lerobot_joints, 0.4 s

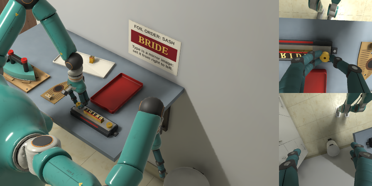R joints 100 113 -60 119 116 -100 -55, 351 -396 220, 0 0 -100, 0 100 0, 126, tips 0 -75 146, 12 74 147, -12 74 147. L joints 159 40 -145 127 -50 30 171, 370 114 56, -1 0 -100, -26 97 1, 16, tips 0 17 145, 12 -16 147, -12 -17 147. Torso joints 431. Base. Camera -139 -946 1207, 46 57 -68, 80 -61 3
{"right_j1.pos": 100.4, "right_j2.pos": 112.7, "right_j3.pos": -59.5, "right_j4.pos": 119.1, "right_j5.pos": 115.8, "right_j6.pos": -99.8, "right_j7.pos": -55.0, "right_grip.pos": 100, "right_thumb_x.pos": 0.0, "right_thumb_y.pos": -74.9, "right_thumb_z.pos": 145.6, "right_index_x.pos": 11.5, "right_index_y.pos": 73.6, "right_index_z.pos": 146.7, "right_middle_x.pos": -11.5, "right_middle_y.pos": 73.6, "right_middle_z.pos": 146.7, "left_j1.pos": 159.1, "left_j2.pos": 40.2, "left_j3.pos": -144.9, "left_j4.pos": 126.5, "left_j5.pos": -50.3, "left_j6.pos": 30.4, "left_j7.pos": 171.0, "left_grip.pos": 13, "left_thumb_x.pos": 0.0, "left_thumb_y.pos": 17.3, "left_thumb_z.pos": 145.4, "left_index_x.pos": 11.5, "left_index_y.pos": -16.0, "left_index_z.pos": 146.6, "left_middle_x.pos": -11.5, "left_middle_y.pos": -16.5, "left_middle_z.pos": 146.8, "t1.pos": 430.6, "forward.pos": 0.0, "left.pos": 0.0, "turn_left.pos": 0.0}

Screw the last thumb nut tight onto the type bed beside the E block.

{"right_j1.pos": 100.5, "right_j2.pos": 112.7, "right_j3.pos": -59.5, "right_j4.pos": 119.1, "right_j5.pos": 115.8, "right_j6.pos": -99.8, "right_j7.pos": -55.0, "right_grip.pos": 100, "right_thumb_x.pos": 0.0, "right_thumb_y.pos": -74.9, "right_thumb_z.pos": 145.6, "right_index_x.pos": 11.5, "right_index_y.pos": 73.6, "right_index_z.pos": 146.8, "right_middle_x.pos": -11.5, "right_middle_y.pos": 73.6, "right_middle_z.pos": 146.8, "left_j1.pos": 159.3, "left_j2.pos": 40.2, "left_j3.pos": -145.2, "left_j4.pos": 127.0, "left_j5.pos": -50.6, "left_j6.pos": 29.9, "left_j7.pos": 171.3, "left_grip.pos": 1, "left_thumb_x.pos": 0.0, "left_thumb_y.pos": 6.2, "left_thumb_z.pos": 141.5, "left_index_x.pos": 11.5, "left_index_y.pos": -8.0, "left_index_z.pos": 144.0, "left_middle_x.pos": -11.5, "left_middle_y.pos": -8.3, "left_middle_z.pos": 144.5, "t1.pos": 430.5, "forward.pos": 0.0, "left.pos": -0.1, "turn_left.pos": 0.0}
